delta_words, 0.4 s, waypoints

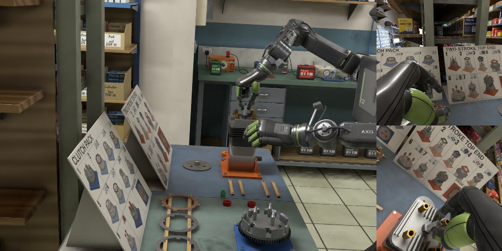R 223 367 1594, -1 100 0, -100 -1 -5, 0, tips 14 36 124, 17 58 125, 7 44 64, -10 42 57, -22 41 52. L 209 395 1283, -46 63 63, 86 48 14, 15, tips 15 -26 124, 15 -68 125, 6 -43 74, -10 -40 66, -21 -39 60. Base. Camera 611, 1 27 96, 100 -5 0

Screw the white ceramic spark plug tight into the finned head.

R right 1 up 1 near 1 cw 11 open 6t500495500i500504500m500500501r500500501l500500501 L right 0 open 1t500500500i500500500m500500500r500500500l500500499 B500500500
